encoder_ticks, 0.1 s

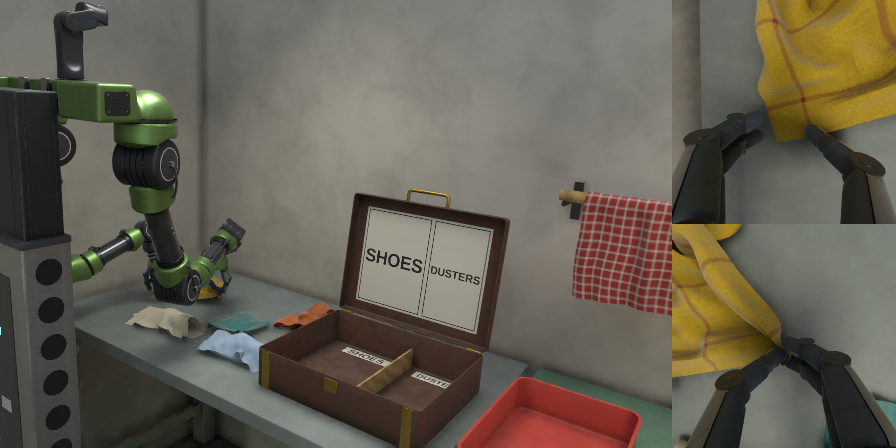R joints -21 15 93 39 -96 89, 546 24 833, 24 6 -97, 42 -91 5, 0, tips 0 -6 147, 12 6 148, -12 7 147. L joints -5 -10 119 16 -98 92, 439 216 810, 22 39 -90, 0 -92 -40, 44, tips 0 31 146, 12 -30 147, -12 -30 147. Torso joints 592. Base. Camera -783 -1378 1532, 80 56 -23, 58 -81 5
1813,2221,3107,2487,954,3060,0,0,-6,147,12,6,148,-12,7,147,1991,1939,3406,2233,936,3098,44,0,31,146,12,-30,147,-12,-30,147,592,0,0,2048

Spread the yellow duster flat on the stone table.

1813,2221,3107,2487,954,3060,0,0,12,138,12,-7,142,-12,-5,142,1989,1918,3421,2230,940,3097,46,0,34,146,12,-30,147,-12,-30,147,592,0,0,2048
